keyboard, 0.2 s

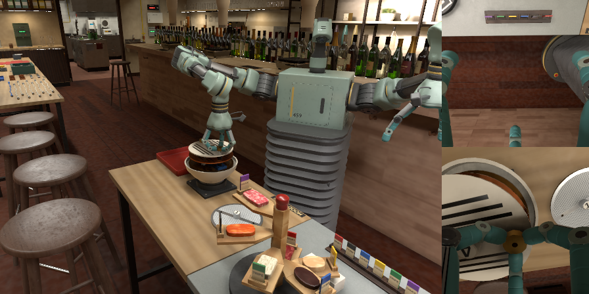R -3 451 1089, 0 100 0, -16 0 -99, 22, tips 0 -20 132, 16 9 132, -16 10 131. L 483 270 705, 0 100 0, -89 0 46, 142, tips 0 82 147, 71 -41 147, -71 -41 147. Base. Camera 1411, 0 37 93, 100 0 0

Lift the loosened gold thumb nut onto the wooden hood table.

R> r17 e1 x15
